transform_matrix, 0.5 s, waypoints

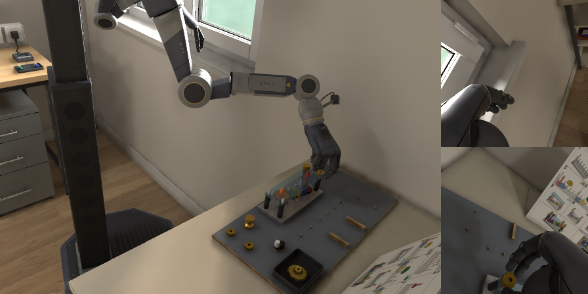R 487 -504 92, -1 1 -100, 11 -99 -1, 19, tips 14 30 124, 23 65 125, 6 64 125, -9 40 59, -22 40 54. L 314 178 253, -16 6 -98, -93 34 17, 96, tips 15 12 123, 21 -106 124, 4 -106 125, -13 -107 122, -28 -104 102. Base. Camera -163 -1142 671, 39 76 -53, 91 -41 8
right matrix: 0.994 0.112 -0.007 0.487 0.112 -0.994 0.010 -0.504 -0.005 -0.011 -1.000 0.092; gripper: 0.019; thumb: 0.014 0.030 0.124; index: 0.023 0.065 0.125; middle: 0.006 0.064 0.125; ring: -0.009 0.040 0.059; little: -0.022 0.040 0.054
left matrix: -0.342 -0.925 -0.164 0.314 -0.940 0.337 0.058 0.178 0.001 0.174 -0.985 0.253; gripper: 0.096; thumb: 0.015 0.012 0.123; index: 0.021 -0.106 0.124; middle: 0.004 -0.106 0.125; ring: -0.013 -0.107 0.122; little: -0.028 -0.104 0.102
base: 0.000 0.000 0.000

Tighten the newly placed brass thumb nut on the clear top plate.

right matrix: 0.739 0.673 0.001 0.488 0.673 -0.739 0.002 -0.506 0.002 0.000 -1.000 0.091; gripper: 0.018; index: 0.023 0.063 0.125; little: -0.021 0.040 0.054
left matrix: -0.343 -0.925 -0.164 0.315 -0.939 0.338 0.059 0.177 0.001 0.174 -0.985 0.253
